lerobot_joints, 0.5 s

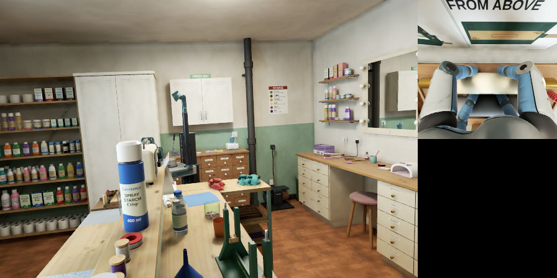R joints -20 -33 55 55 0 70 33, 530 467 37, 0 0 -100, 94 33 0, 63, tips 0 -40 157, 40 0 157, 0 42 157, -41 0 157. Torso joints 587. Base. Camera 1079 2164 564, -57 -82 -10, -81 58 -6
{"j1.pos": -19.7, "j2.pos": -33.1, "j3.pos": 54.5, "j4.pos": 55.2, "j5.pos": 0.3, "j6.pos": 70.2, "j7.pos": 33.1, "grip.pos": 39, "thumb_x.pos": 0.0, "thumb_y.pos": -40.4, "thumb_z.pos": 156.6, "index_x.pos": 40.4, "index_y.pos": 0.0, "index_z.pos": 156.6, "middle_x.pos": 0.0, "middle_y.pos": 41.6, "middle_z.pos": 156.9, "ring_x.pos": -41.4, "ring_y.pos": 0.0, "ring_z.pos": 156.9, "t1.pos": 586.9, "forward.pos": 0.0, "left.pos": 0.0, "turn_left.pos": 0.0}

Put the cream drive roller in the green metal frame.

{"j1.pos": -19.0, "j2.pos": -33.8, "j3.pos": 51.0, "j4.pos": 56.2, "j5.pos": 0.7, "j6.pos": 72.4, "j7.pos": 31.7, "grip.pos": 30, "thumb_x.pos": 0.0, "thumb_y.pos": -21.1, "thumb_z.pos": 149.7, "index_x.pos": 11.4, "index_y.pos": 0.0, "index_z.pos": 145.3, "middle_x.pos": 0.0, "middle_y.pos": 11.2, "middle_z.pos": 144.7, "ring_x.pos": -11.1, "ring_y.pos": 0.0, "ring_z.pos": 145.4, "t1.pos": 587.1, "forward.pos": 0.0, "left.pos": 0.0, "turn_left.pos": 0.0}
